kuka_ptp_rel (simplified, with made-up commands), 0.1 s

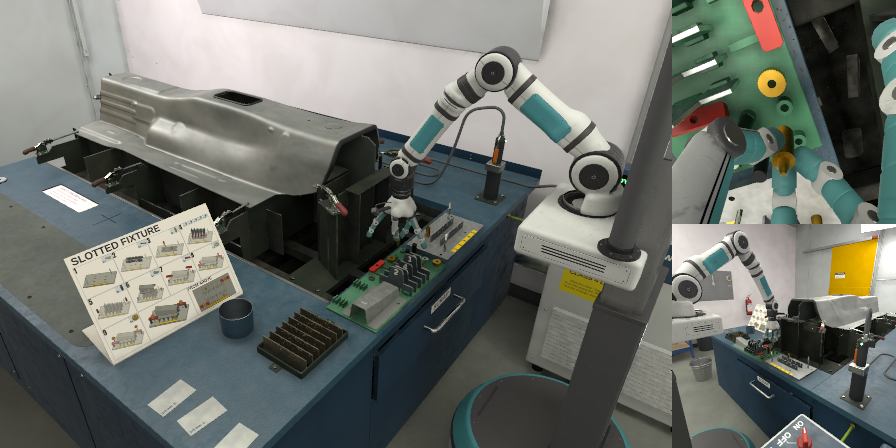R joints -8 47 102 0 31 82, 585 73 98, 0 0 -100, 26 -96 0, 10, tips 0 -13 146, 90 -29 145, 7 10 146, -7 11 146, -97 -32 142. Torso joints 744. Base. Camera -166 1357 996, 54 -68 -50, -78 -62 0

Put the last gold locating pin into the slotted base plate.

PTP_REL {A1 1.63, A2 -1.31, A3 1.88, A4 -0.04, A5 -0.66, A6 0.69}
GRIP(10.9)
SET_thumb({thumb_x 0.0, thumb_y 2.0, thumb_z -3.0})
SET_middle({middle_x -2.0, middle_y -2.0, middle_z -2.0})
SET_ring({ring_x 1.0, ring_y -1.1, ring_z -3.0})
SET_little({little_x -5.3, little_y -2.5, little_z -3.4})
